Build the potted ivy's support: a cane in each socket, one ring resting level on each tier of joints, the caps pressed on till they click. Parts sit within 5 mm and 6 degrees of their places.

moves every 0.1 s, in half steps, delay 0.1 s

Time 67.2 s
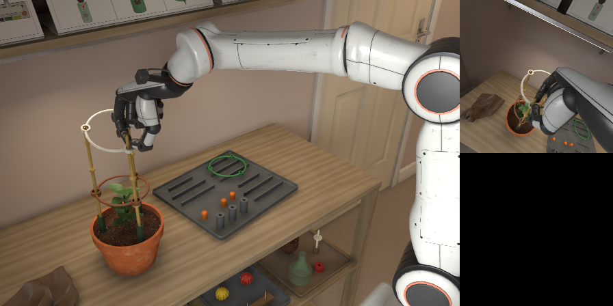C531 R444627470477597487433494574000t525551653i527576655m509564590r485561580l469559573e572559403

R503560497t500503500
R501552498t501503499i501496498m500500501r500500501
R504542499t501504499i501495499m500500501r500499500
R504532499t501505498i501495498
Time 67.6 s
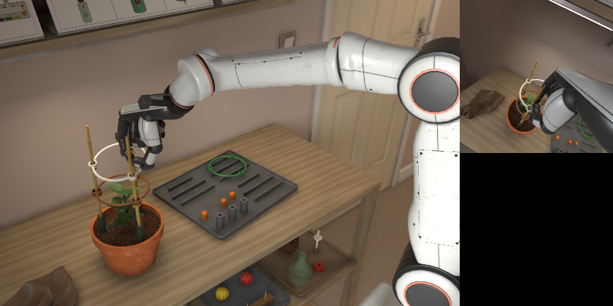C531 R444639470477597487433494574000t525553653i527574655m509563589r485561580l469559573e570560404

R501522498t501506498i501494498r500500499
R501512498t500507497i501493496
Ri501492496
Rt501508497m500501499
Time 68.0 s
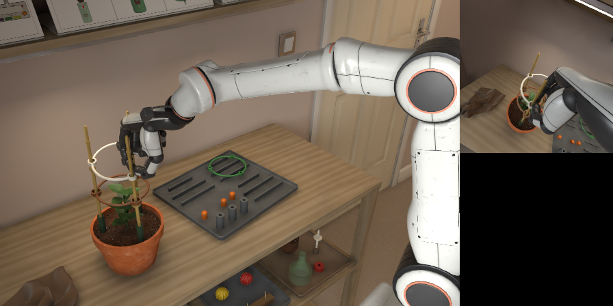C531 R444644471477596487433494574000t525554653i527574656m509563590r486561580l469559573e570560404

hold
R501502498t501506498i501494497
R501498498t500502499i500498499m500499501
R501494498t500499500i500501500
R501492498t500498500
R501490498t500497500i500502500
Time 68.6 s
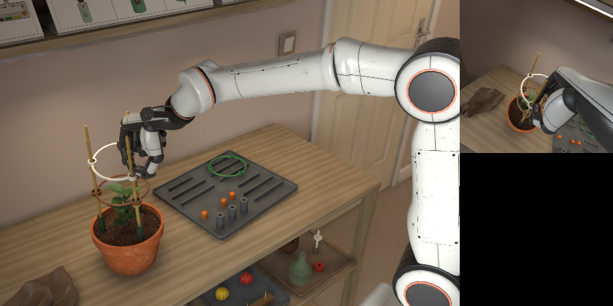C531 R444643470477597487433494574000t524554653i527575656m509563590r486561580l469559573e570560404

R501492498t500497500i500503500
R500494498t500494500i499508500m500500502r500499502l500499502
R499496496t500489501i498514500m500499507r500498506l501498505
R501496496t499486500i497517500m500500508r500498505l500498504
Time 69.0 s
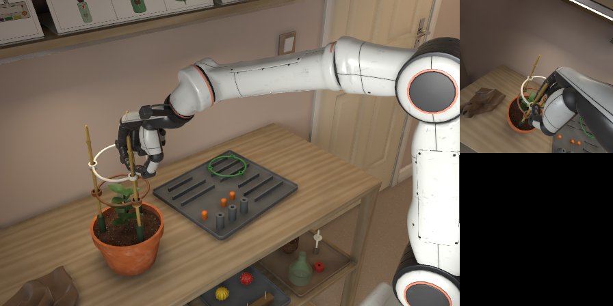C531 R444642470477597487433494574000t524549654i526579656m509563591r486560581l469559573e570560404

R501496496i498513500m500500509r500496506l502497505
R501496496t500495501m500500508r500497505l501497505
Rt500499501m500499506r500498505
R501498496
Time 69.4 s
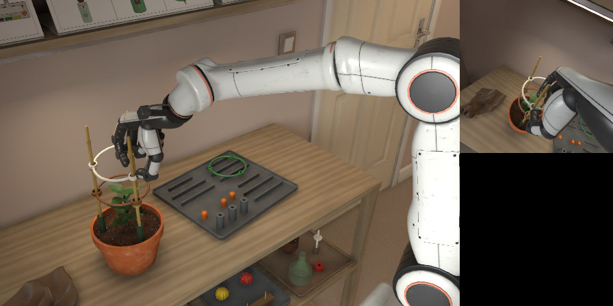C531 R443642469477597487433494574022t523536654i524597656m509562602r486556588l470555580e570560404

Rm500500502r500501502l501501502
Rr500501502
Rr500501502
Rr500501502l500501502
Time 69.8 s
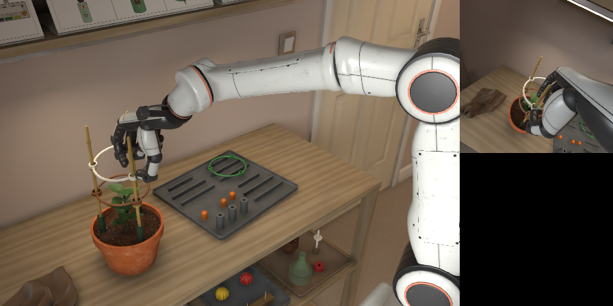C531 R443642468477597487433494574022t524536655i524597656m509562605r486556592l470555583e570560404

Rt500503500i500497500
R506508499503506505500t501505500i501495500r500500501
R508516498506512509500
R505520497506510509500i500495500
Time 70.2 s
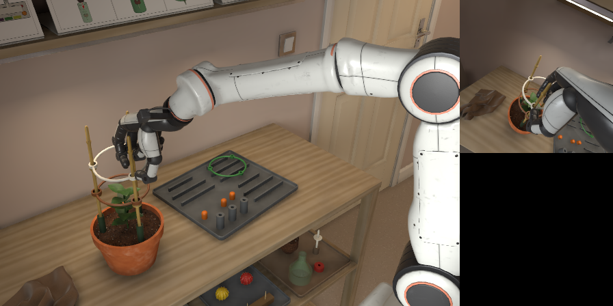C531 R443643469475596489436491576017t524539655i524594656m509562606r486557594l470556585e570560403

R503518497505504505500t500502500i500495500
R504514499i500495500
R504506499t500502500i501495500
R502502500t500503500i501495500
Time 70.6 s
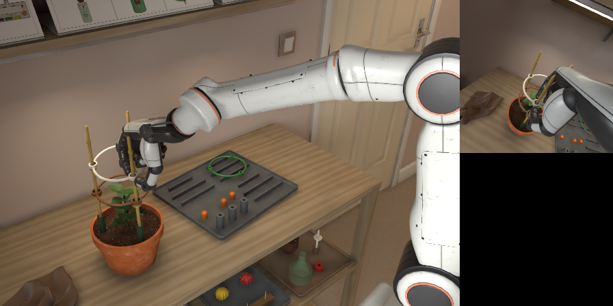C531 R443647468471596493438487578012t524542655i525588656m509562606r486557594l470556585e572559402

Rt500504500i501495500
Rt500504500i500495500
Rt500504500i500498500
Rt500501499i500498499m500500499r500500499l500500499
Rt501504497i501495497m500500496r500500496l500500496
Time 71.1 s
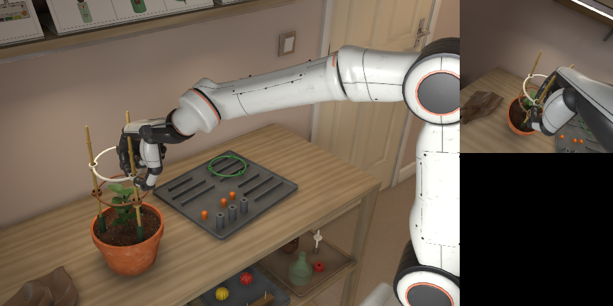C531 R443647468472596493438487578006t524545655i525584657m509562606r486557594l470556585e571559402

R504496499t500506497i501493496m500499495l501501496
R504488499499500502500t501506497m500500495r500500496l501501496
R502476500t500507498i501493497m500500495r500500496l501501496
R502468501498500500500t501507498m500500496r500500496
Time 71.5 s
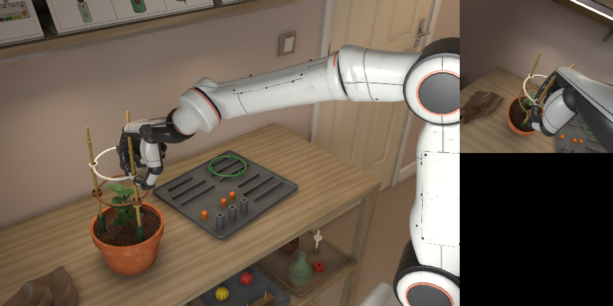C531 R443646468471595493438487578005t524546654i526583656m509562601r486557590l470557581e572559402

R502466501498500500500m500500496r500501496l501501497
R502466501496500501500i501493497m500500496r500501496l500501497
R502466500m500500496r500501496l500501497
R502466500496500501500m500500496r499501496l500501497
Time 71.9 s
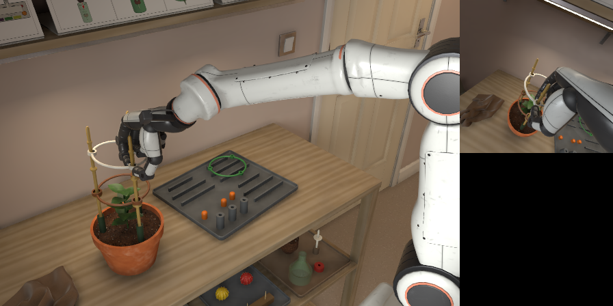C531 R443640468471595491438488578004t524546654i526582656m509562595r486558585l470558576e573559401

R504470499m500501496l500501497
R502470501496500501500r499502498
R502470500
R502470500496500501500m500501499r500502498
